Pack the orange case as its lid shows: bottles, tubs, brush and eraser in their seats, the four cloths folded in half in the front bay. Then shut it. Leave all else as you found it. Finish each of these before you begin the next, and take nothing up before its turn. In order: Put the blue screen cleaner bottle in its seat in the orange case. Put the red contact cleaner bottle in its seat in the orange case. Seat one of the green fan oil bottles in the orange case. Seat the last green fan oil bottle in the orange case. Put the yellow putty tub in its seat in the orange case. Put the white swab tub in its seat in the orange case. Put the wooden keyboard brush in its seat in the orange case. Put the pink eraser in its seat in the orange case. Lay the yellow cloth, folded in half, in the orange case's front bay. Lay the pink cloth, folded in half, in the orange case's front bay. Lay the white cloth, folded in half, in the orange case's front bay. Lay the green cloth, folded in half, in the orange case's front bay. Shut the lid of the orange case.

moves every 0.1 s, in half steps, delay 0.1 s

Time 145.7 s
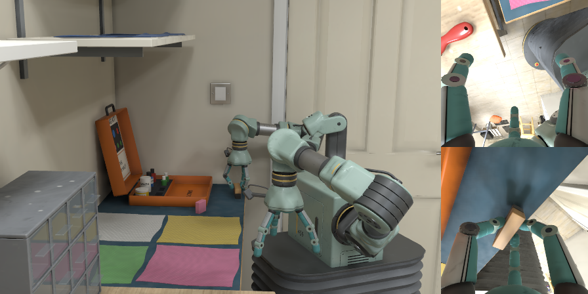C512 R520648774500600501600500504024t500474646i512510646m484510645e589600777 L538624567500600500483500599142t500582647i571459647m429459647e582581514

Rt500510497i494491496m503496499
Rt500509497i494493496m503496498
hold
hold
hold
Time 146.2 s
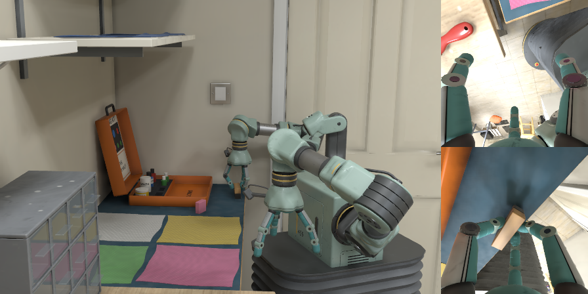C512 R520648774500600501600500504020t500474647i508509645m487509644e589600777 L538624567500600500483500599142t500582647i571459647m429459647e582581514

hold
hold
Ri497492497
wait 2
R500488498
R500478498
R500460498
R500444500
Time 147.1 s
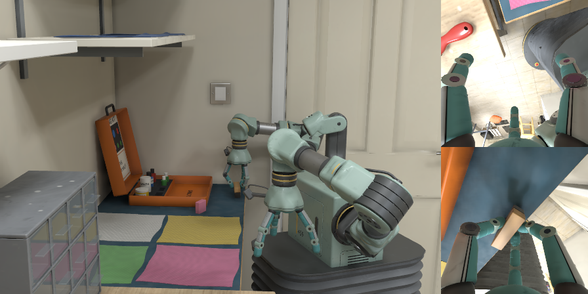C512 R519646774500600500600500504020t500474647i508509645m488509644e589599777 L538624567500600500483500599142t500582647i571459647m429459647e582581514

R498432500
R494428497
R479436492e467464494
R460450487
R442470484500502500500
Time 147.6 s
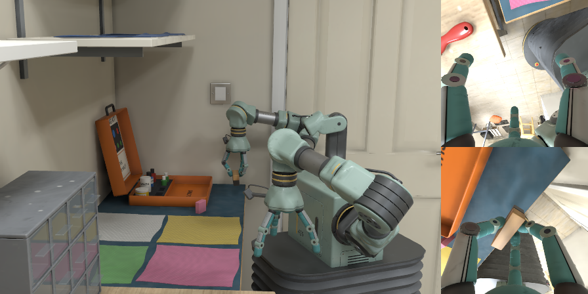C512 R517633773500600501600500504020t500474647i508509645m488509644e587591775 L538624566500600500483500599142t500582647i571459647m429459647e582581514

R432484482
R429494479500502502500
R429496477500502502500i498491497
R429496477
R427496479500504502500
